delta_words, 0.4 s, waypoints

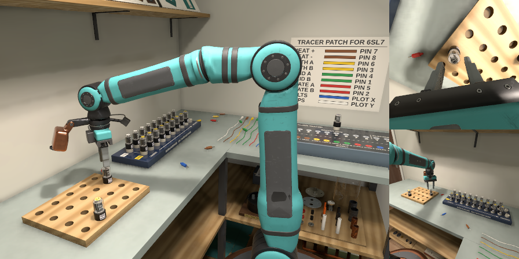R -314 410 877, 0 100 0, 48 0 -88, 42. Base. Camera 514, 0 33 95, 100 2 0

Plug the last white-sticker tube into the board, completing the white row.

R down 41 near 1 tipaway 0 B500500500
